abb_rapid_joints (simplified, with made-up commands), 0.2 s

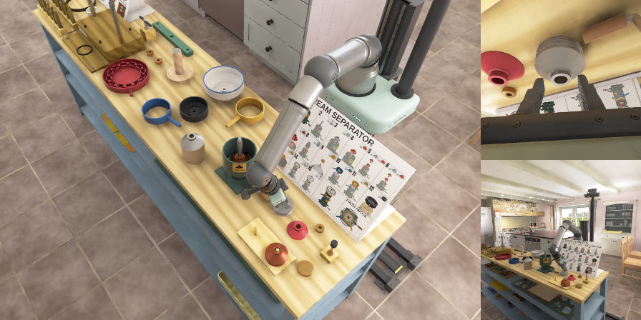R joints -13 64 0 67 15 74 25, 581 184 857, -44 16 -88, -34 -94 0, 47. Torso joints 578. Base. Camera 1159 660 2049, -38 -47 -80, -78 62 0
MoveAbsJ [-13.3,64.1,-0.2,66.7,15.5,73.7,25.4], v10, fine, tool0;
g_MoveTo 47.3;
Set_torso [578.1];
Set_base [0.0,0.0,0.0];

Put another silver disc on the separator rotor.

g_MoveTo 7.3;
Set_base [0.1,-0.2,0.0];
